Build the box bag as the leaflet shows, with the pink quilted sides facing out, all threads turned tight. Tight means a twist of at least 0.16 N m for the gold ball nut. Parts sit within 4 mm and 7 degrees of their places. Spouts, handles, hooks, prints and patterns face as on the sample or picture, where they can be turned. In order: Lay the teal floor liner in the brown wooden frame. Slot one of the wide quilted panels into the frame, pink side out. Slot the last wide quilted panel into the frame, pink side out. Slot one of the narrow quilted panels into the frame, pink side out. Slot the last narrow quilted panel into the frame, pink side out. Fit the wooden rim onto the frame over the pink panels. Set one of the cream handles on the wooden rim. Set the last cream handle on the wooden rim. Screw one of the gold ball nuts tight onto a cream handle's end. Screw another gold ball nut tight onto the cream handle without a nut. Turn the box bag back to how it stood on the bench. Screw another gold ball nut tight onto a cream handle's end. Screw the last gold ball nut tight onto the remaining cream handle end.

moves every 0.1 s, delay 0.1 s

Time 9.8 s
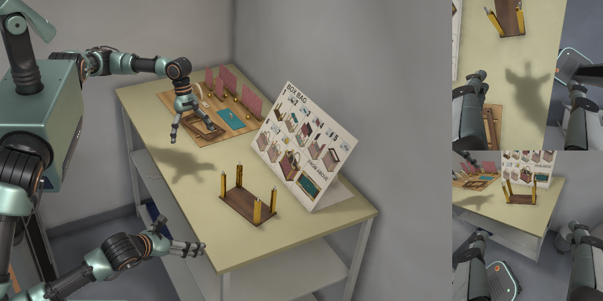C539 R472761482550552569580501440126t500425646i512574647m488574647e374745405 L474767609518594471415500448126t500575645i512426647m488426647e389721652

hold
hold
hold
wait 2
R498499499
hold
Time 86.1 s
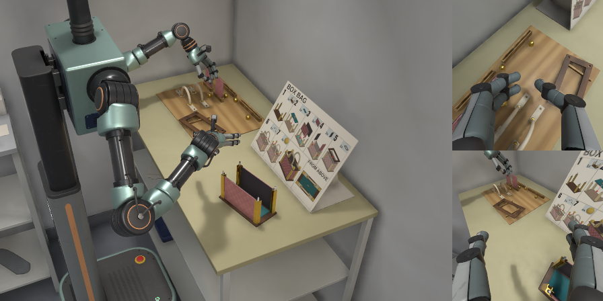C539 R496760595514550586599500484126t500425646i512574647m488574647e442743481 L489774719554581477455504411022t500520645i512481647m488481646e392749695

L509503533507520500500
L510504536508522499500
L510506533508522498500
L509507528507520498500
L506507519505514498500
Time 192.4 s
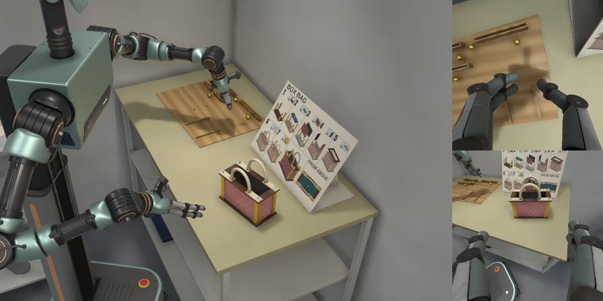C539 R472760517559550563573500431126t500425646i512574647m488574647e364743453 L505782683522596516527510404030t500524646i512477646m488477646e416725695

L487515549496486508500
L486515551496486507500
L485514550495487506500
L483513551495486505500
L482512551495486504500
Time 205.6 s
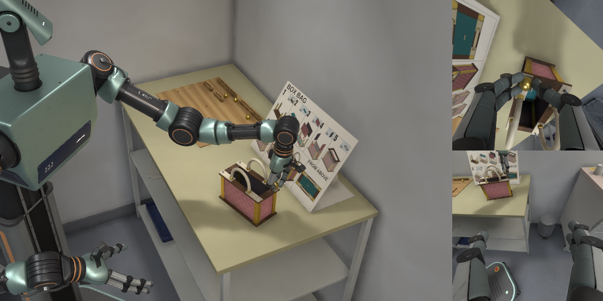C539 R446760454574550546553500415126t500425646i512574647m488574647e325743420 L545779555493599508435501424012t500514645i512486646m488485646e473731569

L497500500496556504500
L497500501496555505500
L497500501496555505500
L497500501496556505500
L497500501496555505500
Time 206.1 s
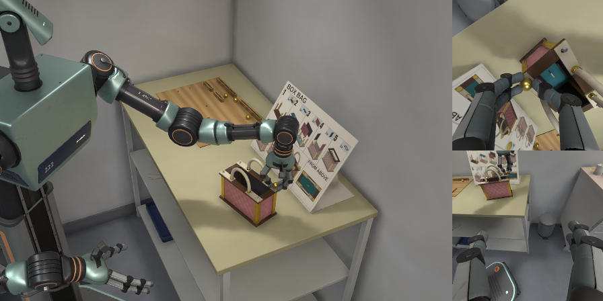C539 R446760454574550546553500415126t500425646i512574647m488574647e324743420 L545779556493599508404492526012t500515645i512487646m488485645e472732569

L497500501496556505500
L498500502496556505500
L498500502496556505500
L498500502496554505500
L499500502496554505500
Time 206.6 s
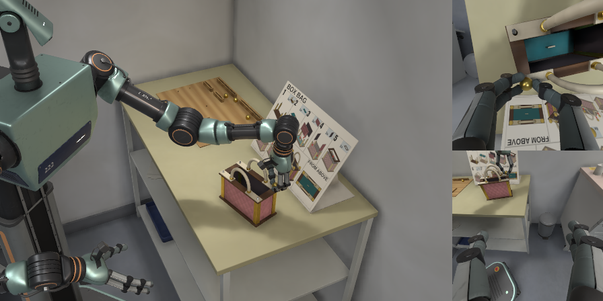C539 R446760454574550546553500415126t500425646i512574647m488574647e324743420 L545779556493599508464490593012t500515645i512487646m488486645e472732570

L499500502496556504500
L499500502496555504500
L499500502496555504500
L500500502496555504500
L500500502497555504500t500488495i500509496m500508497
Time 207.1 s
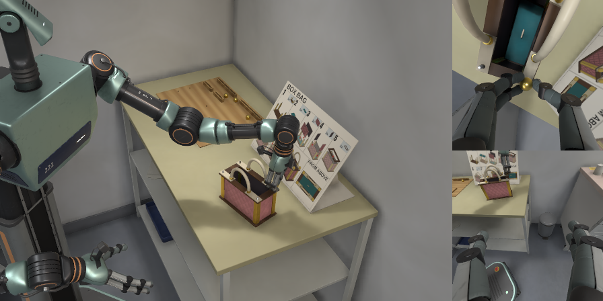C539 R446760454574550546553500415126t500425646i512574647m488574647e324743420 L546779556493599507561499579011t500515645i512487646m488486645e472731570

L500500501497556505500t500496499i500503499m500503499
L500500501497552505500t500501500i500499500m500499500
L499500500497533503500t500503500i500498500m500498500
L498500500499508500500t500504500i500497500m500498500
L499499501503479499500t500504500i500496500m500497500
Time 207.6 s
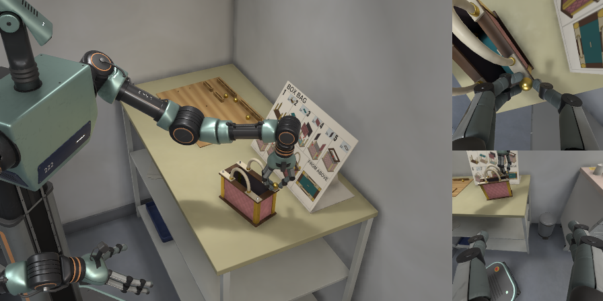C539 R446760454574550546553500415126t500425646i512574647m488574647e324743420 L546779556492599508600507503015t500516645i512485646m488483645e473730569

L499498501506456498500i500497500m500497500
L499496500508446497500t500503500i500497500
L498497500509445497500m500500501
L499497500509444496500m500500501
L499497501509445494500i500499500m500499501
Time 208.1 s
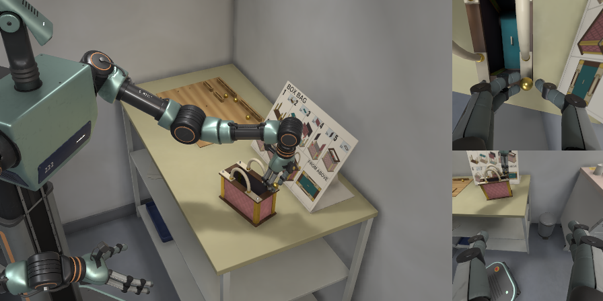C539 R446760454574550546553500415126t500425646i512574647m488574647e324743420 L546779556489599512573500568024t500521645i512480646m488480646e475727567

L498497501508446493500
L497497501507445493500
L498497501507445492500
L498497501507444492500
L498498500507446492500
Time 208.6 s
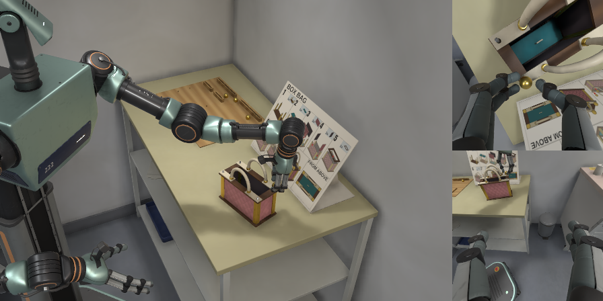C539 R446760454574550546553500415126t500425646i512574647m488574647e324743420 L546778556487598514469483593025t500522645i512480647m488480647e475726566

L498498500507445492500
L498498500507445492500
L498498500507445492500
L499499500507445492500
L499499499507445492500
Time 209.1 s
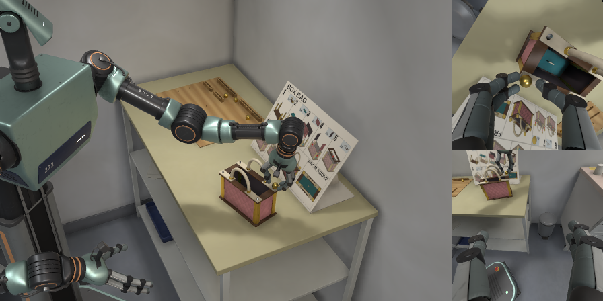C539 R446760454574550546553500415126t500425646i512574647m488574647e324743420 L545777556487598514406484529025t500522645i512480647m488480647e475726566

L499499499507444492500
L499499500507445492500
L499500500507446492500
L499500500508444492500
L499501500507444492500
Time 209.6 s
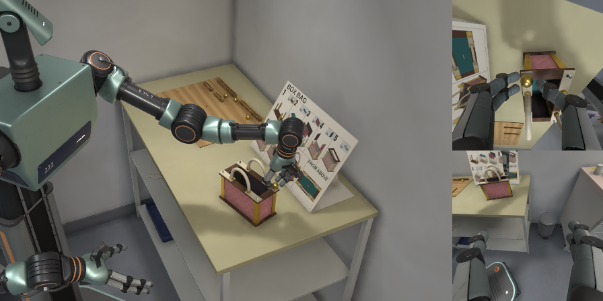C539 R446760454574550546553500415126t500425646i512574647m488574647e324743420 L545778555487598514433502426025t500522645i512480647m488480647e475726565

L500501501507445492500
L500502501506445492500
L500501501505445491500
L499501502504445491500
L499500502503444491500t500496500i500504500m500504500
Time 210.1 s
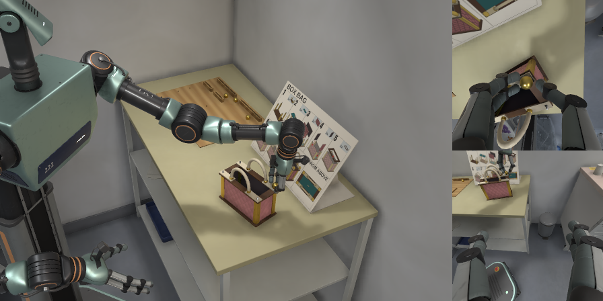C539 R446760454574550546553500415126t500425646i512574647m488574647e324743420 L546779555488599512530515406025t500522645i512480647m488480647e475727567

L499500502502445491500t500495500i500505500m500505500
L499501502502447492500t500495500i500505500m500505500
L499500501501467495500t500498499i500502499m500502499
L499499501501487498500t500492497i500506498m500506498
L499499501500498500500t500486494i500510496m500511496
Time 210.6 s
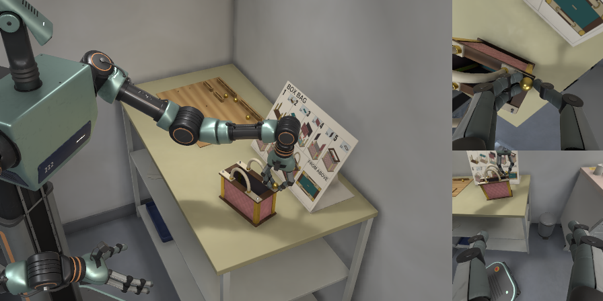C539 R446760454574550546553500415126t500425646i512574647m488574647e324743420 L546779555493599508590510457016t500517645i512484646m488484646e473731569

Lt500484494i500512496m500513496
Lt500485494
Lm500512496
L498498501500504500500t500488495i500509497m500510496
L498498500498523502500t500489495i500508497
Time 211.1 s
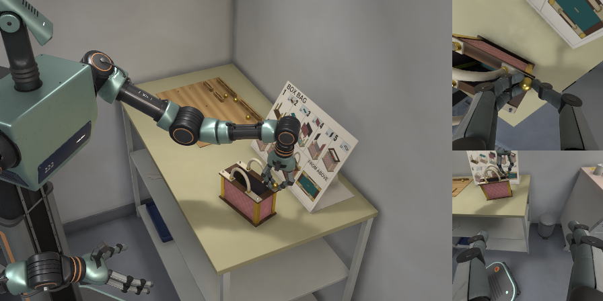C539 R446760454574550546553500415126t500425646i512574647m488574647e324743420 L546779556493599508589510455011t500515645i512486646m488486646e473731569

L498499499497544504500t500490496m500508497
L498499500496554504500i500507497
L498498500496556504500t500490496
L497498501496557504500t500491496i500507498
L497499501496556504500i500506498
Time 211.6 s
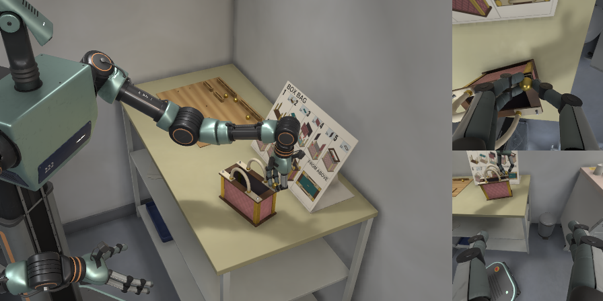C539 R446760454574550546553500415126t500425646i512574647m488574647e324743420 L546779555493599508517509402012t500515645i512486646m488486646e473731569

L498499501496556505500
L498499501496556505500
L498498501495555504500
L498498501495555504500
L498499501496557505500
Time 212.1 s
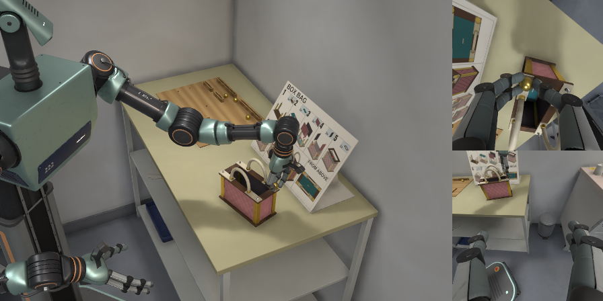C539 R446760454574550546553500415126t500425646i512574647m488574647e324743420 L545779555493599507424500435012t500515645i512487645m488486646e472732569

L498499501496556505500
L498498502496555504500
L499498502496556504500t500489496i500506498
L499498502496555505500
L499498502496556505500
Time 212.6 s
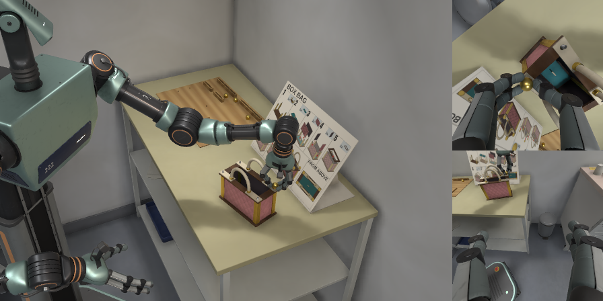C539 R446760454574550546553500415126t500425646i512574647m488574647e324743420 L545779556493599508406491533012t500516645i512487645m488486646e472732570

L499499501496556504500
L499499501496555504500
L499498501496557505500t500490496i500504499m500506498
L500499501496557505500m500505498
L500499500496557505500
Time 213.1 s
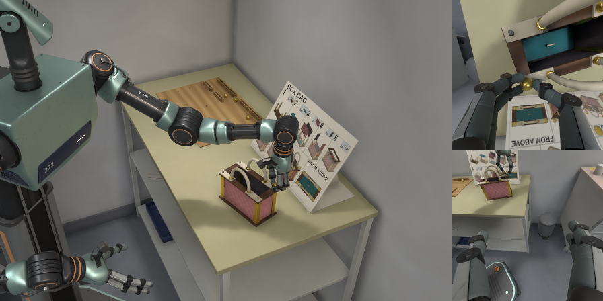C539 R446760454574550546553500415126t500425646i512574647m488574647e324743420 L545779556493599508482491598012t500516645i512487645m488487645e472731570

L500499500496555504500m500505499
L500499500496556504500
L500499500496556504500
L499499499496557505500
L499499499496557505500t500493497i500503499m500504499
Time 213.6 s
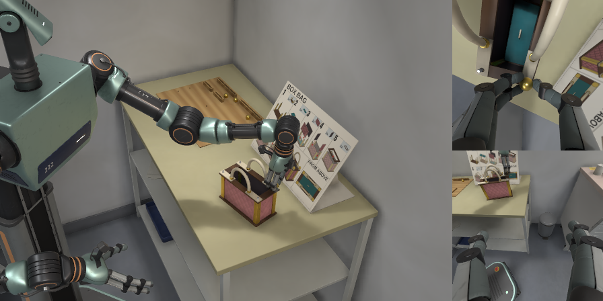C539 R446760454574550546553500415126t500425646i512574647m488574647e324743420 L546779556493599507568499574012t500515645i512486646m488486646e473731570

L499499499496556504500t500498499i500501499m500501499
L499499499496553504500t500501500i500499500m500499500
L498499500498534502500t500502500i500498500m500498500
L498498500500509500500t500503500i500497500m500497500
L499497501503479499500t500504500i500496500m500496500
